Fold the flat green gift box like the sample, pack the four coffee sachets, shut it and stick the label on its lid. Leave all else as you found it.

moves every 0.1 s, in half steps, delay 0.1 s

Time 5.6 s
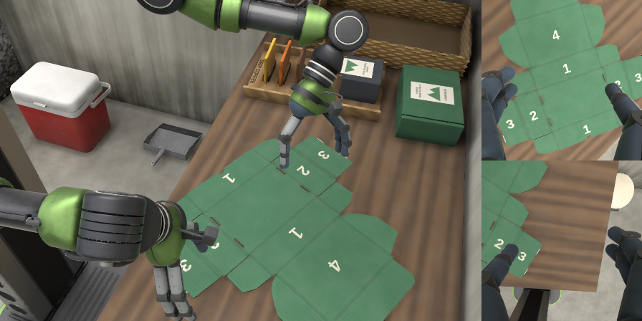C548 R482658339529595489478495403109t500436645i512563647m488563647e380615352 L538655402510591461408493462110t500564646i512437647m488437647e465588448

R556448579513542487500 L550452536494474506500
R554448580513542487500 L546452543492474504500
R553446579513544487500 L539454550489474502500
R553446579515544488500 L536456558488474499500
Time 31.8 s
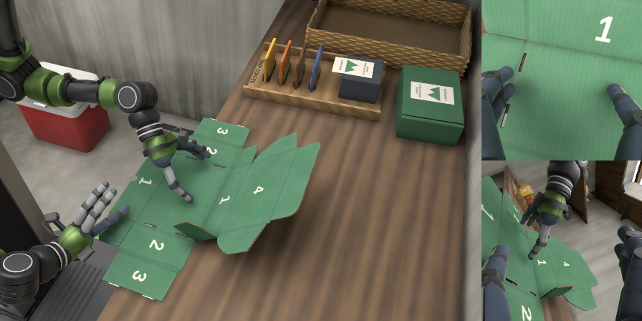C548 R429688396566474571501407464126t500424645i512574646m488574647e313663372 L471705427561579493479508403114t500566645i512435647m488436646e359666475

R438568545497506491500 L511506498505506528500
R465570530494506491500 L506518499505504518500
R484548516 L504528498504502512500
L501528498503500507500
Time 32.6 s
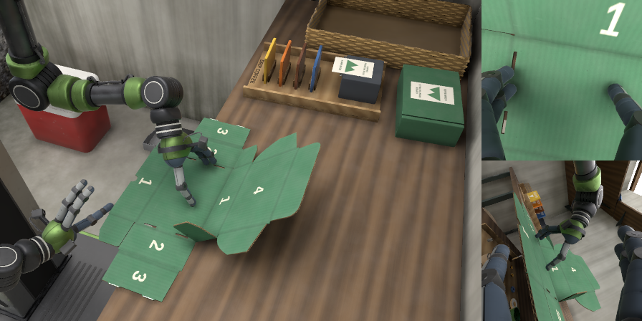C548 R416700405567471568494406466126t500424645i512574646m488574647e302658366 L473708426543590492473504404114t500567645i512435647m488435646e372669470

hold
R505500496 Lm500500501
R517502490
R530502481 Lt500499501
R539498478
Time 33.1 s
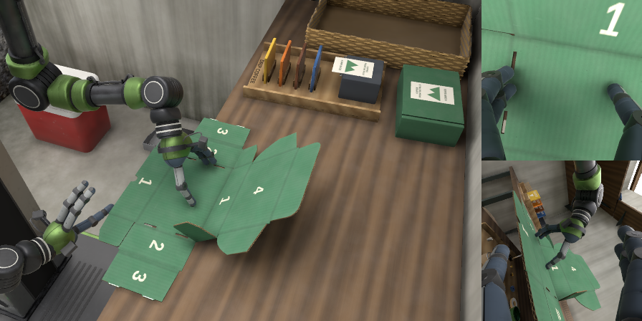C548 R417700404567471568494406466126t500424645i512574646m488574647e303659367 L473708426543590492473504404114t500566645i512435647m488435647e372669470

R538492480501500498500 Lm500499500
R527476485502504497500
R512460489505506496500
R506444492508508496500
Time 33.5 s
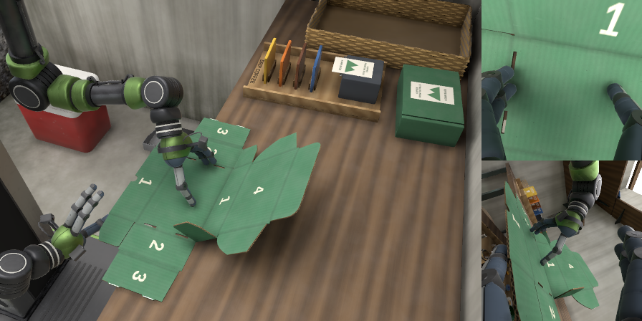C548 R423697401567469567492407465126t500424645i512574646m488574647e307661369 L473708426543590492473504404114t500566646i512435647m488435647e372669470

R508434491508508496500
R522434488508508496500t500503501
R538438482508506496500t500506503
R553448478504504498500t500509504 Lt500499500
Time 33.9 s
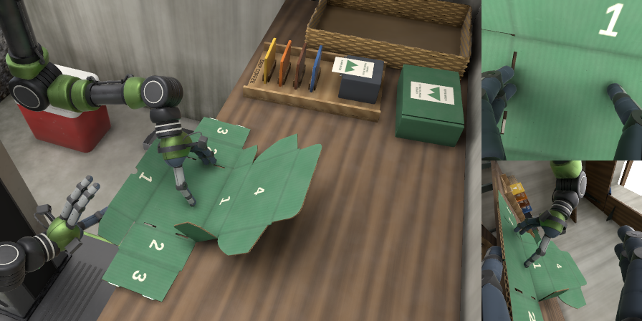C548 R425686399570465563489408462126t500418642i512574646m488574647e305660369 L473707426543590492474504404114t500566646i512435647m488435647e372669470

R567458473502502501500t500511505
R576472469497500505500t500511505
R579486469494496508500t500512505 Lt500498501
R575498471492492509500t500512505
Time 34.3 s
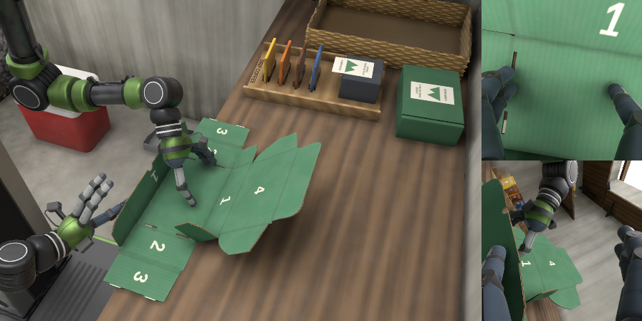C548 R436681394570468564492408462126t500423645i512574646m488574647e314663370 L474708426543590493474504403115t500567645i512435647m488435647e372669470

R568506474491490510500t500510504
R559516477491492510500
R548522482491494510500t500503501
R529520489t500499500 Lt500497501
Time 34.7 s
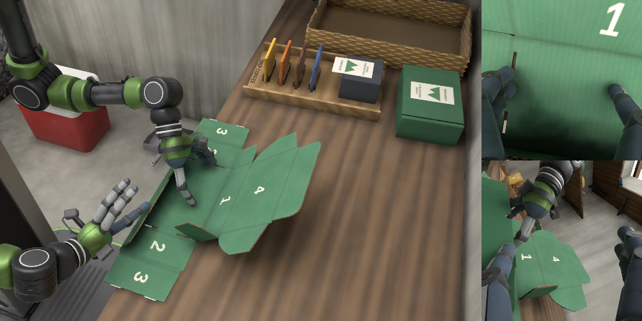C548 R445683391568475569500406466125t500432648i512574646m488574647e324666369 L474708426543590493474504403115t500567645i512435647m488435647e372669470

R513508495496498502500t500497499
R491492503499494502500t500496498
R473478511499488504500t500494497
R460478516500484507500t500493497
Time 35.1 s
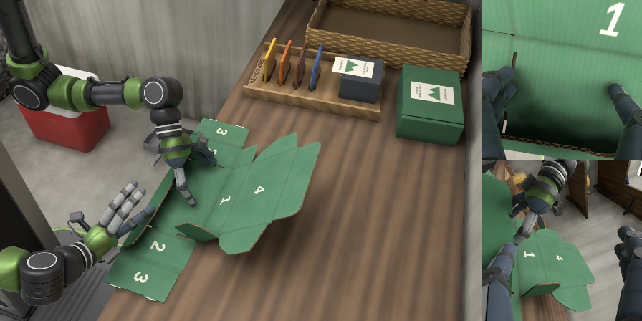C548 R446682391566478572504406467125t500432648i512574646m488574647e327667368 L474708426543590492474504403115t500567645i512435647m488435647e372669470

R450484517500484510500t500492497 Lt500497501
R444498515502484516500t500493498
R442510511501484520500t500495498 Lt500496501
R450520502500486517500t500497499 Lm500501500
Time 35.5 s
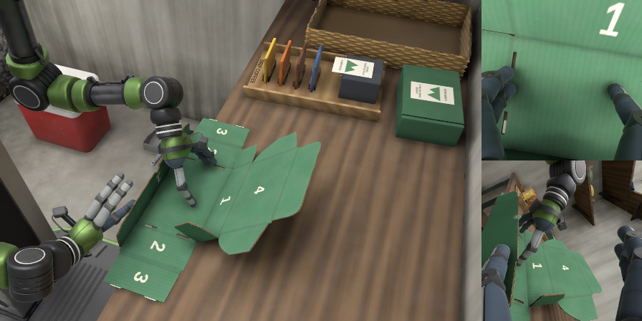C548 R438681393561481577513406467126t500424645i512574646m488574647e324667369 L474708426543590492474504403115t500567645i512435647m488435647e372669470

R463528490499488512500t500501500
R479534471498488506500t500502501
R486542452498490503500
R495548432498492503500
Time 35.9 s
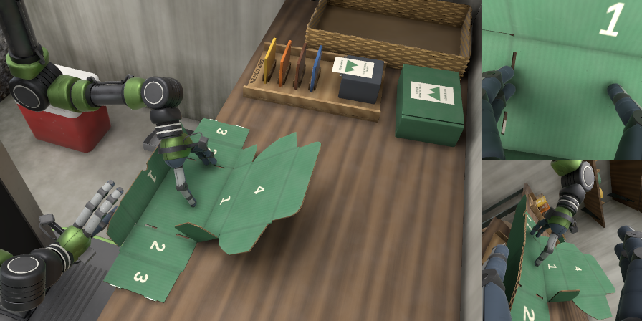C548 R431687390556486582522408469126t500424645i512574646m488574647e325667372 L474708426543590492474504403115t500567645i512435647m488434646e372669470

R499548422496494502500
R501534441
R501518469
Lm500502501
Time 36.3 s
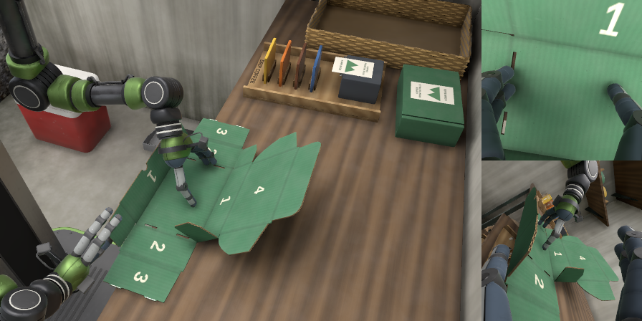C548 R431693379554488583524407471126t500424645i512574646m488574647e332668371 L474708426543590492474504404115t500566645i512435647m488434646e372669470

R500502500500500500500
Lt500496502
hold
R516494494500498500500
R537484484501496498500 Lm500502501
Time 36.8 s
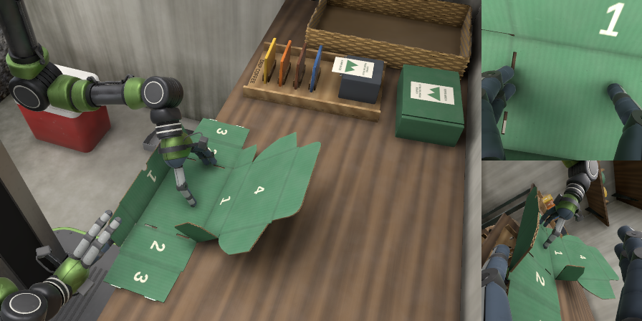C548 R431693379554488583524407471126t500424645i512574646m488574647e332668371 L474708426543590492474504404115t500567646i512435647m488435647e372669470

R558476482501494496500 Lt500495501
R568474488502494494500
R575472510503494492500t500501500 Lm500503500
R577472535501496491500
